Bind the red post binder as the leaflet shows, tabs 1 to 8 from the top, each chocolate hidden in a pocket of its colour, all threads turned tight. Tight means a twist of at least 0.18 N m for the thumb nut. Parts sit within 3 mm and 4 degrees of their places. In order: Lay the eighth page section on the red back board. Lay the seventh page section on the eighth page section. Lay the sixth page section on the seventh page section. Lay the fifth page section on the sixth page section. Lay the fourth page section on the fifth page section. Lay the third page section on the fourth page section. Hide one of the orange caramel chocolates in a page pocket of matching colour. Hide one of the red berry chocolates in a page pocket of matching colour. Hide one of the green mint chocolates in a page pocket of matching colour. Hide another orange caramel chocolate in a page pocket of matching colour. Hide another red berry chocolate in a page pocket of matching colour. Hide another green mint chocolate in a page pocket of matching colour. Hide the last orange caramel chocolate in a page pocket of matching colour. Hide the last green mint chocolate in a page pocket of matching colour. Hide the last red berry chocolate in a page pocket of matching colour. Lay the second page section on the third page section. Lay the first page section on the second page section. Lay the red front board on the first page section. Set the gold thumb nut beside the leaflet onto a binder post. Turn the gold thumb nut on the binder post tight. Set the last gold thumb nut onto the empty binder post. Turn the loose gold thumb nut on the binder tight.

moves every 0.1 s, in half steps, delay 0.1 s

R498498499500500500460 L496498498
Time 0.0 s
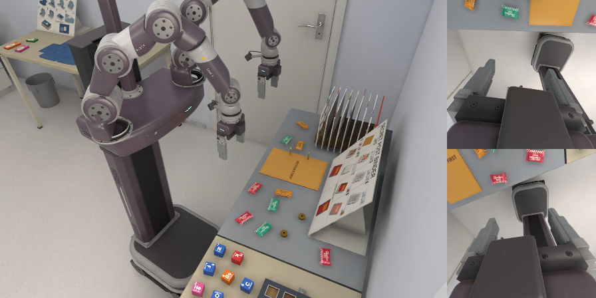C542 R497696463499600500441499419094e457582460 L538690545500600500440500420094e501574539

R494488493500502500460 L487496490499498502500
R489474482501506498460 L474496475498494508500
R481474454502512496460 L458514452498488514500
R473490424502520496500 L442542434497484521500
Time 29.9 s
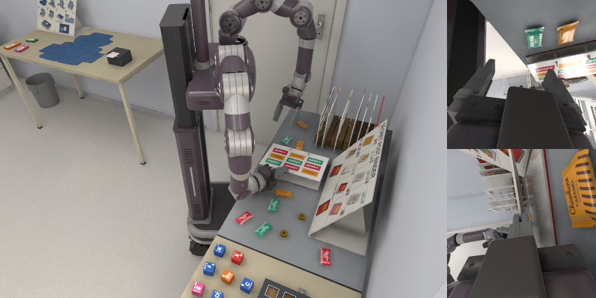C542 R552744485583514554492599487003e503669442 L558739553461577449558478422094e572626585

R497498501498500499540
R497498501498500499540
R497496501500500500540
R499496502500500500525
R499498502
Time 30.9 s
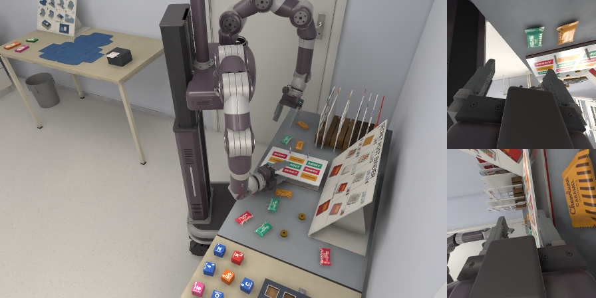C542 R551744485583514554492599486058e503668442 L558739553461577449558478422094e572626585

R451474469
R445442466
R474422486495494497500
R527418517481482493500
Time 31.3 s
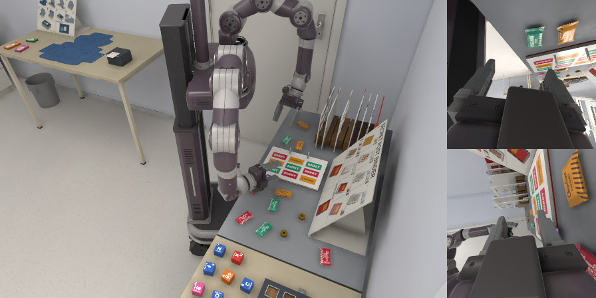C542 R542736479583515553492599485058e492662439 L558739553461577450558478422094e573626585

R569426536470472488500
R588444547465468486500
R593456552463466485500
R589462550463466485500
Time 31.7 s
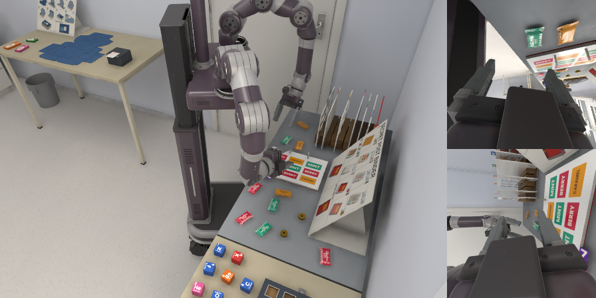C542 R557722486572523565505592462058e513643437 L558739553461577450558478422094e572626585

R588462549463466485500
R588462547460466486500
R588462547460468486500
R590460548461466484500
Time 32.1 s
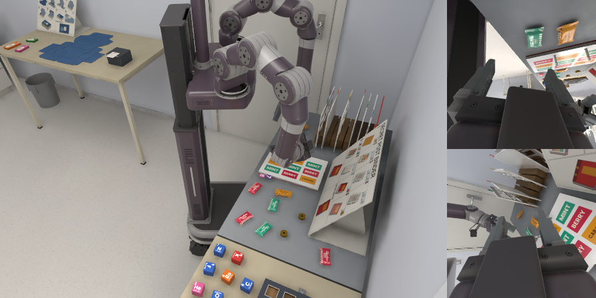C542 R577715496557538573526576441058e541626450 L558739553461577450558478422094e572626585

R592460549461466484500
R592460549461466484500
R591462546463468485500
R591464546462468487500
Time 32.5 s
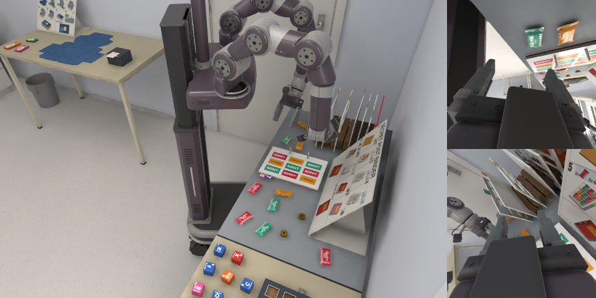C542 R597707505542554573550553431058e557610470 L558739553461577450558478422094e572626585

R591466546460466486500
R592470544460466486500
R593476543462466487500
R595480543462466487500
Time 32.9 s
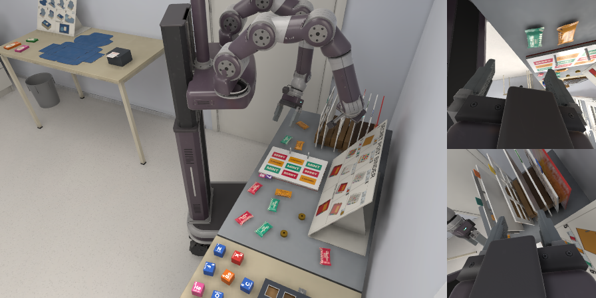C542 R618701515530571563571527435058e564601487 L558739553461577450558478422094e572626585

R592490544462468487500
R592500549465470486500
R576508546472476489500
R550518540483486494500
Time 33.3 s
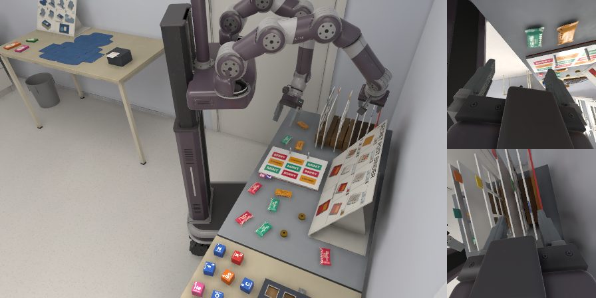C542 R638700524523584549587505451058e572605500 L558739553461577449558478422094e572626585

R525518527491494496500
hold
hold
hold
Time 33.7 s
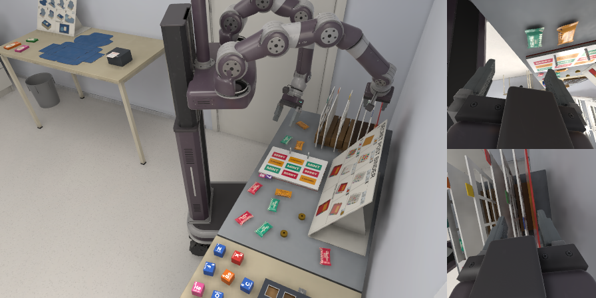C542 R644703529522587544589500455058e575611505 L558739553461577449558478422094e572626585

hold
R499500502500500500460
R499498502500500500460
R497498501501500498464
